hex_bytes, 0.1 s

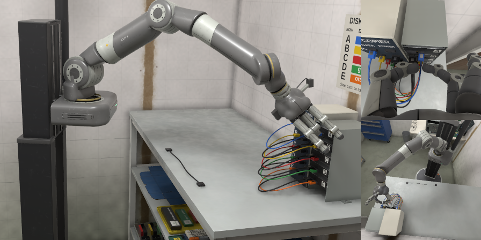R 439 393 1389, 65 74 19, 28 0 -96, 6, tips 0 -16 157, 30 114 165, 0 13 160, -30 115 165. Base. Camera 613, 1 26 97, 100 -5 0

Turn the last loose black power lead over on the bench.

80A80D7D5800800800E4680080080080080080080080080080080D7F8800800800
